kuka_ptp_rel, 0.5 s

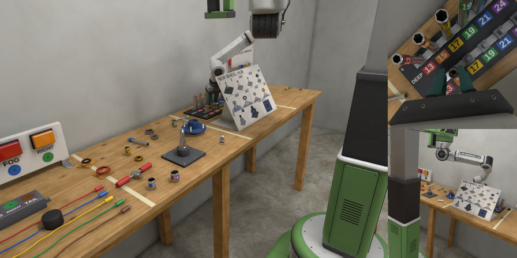R joints 70 89 -126 97 -122 48 80, 762 -242 70, 31 -21 -93, -56 -83 0, 31. Torso joints 580. Base. Camera -145 1046 567, 58 -71 -40, -78 -62 -5

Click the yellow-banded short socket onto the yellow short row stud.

PTP_REL {A1 -5.33, A2 2.63, A3 4.32, A4 10.61, A5 -2.92, A6 6.45, A7 6.34}
GRIP(68.7)
SET_torso({t1 2.2})
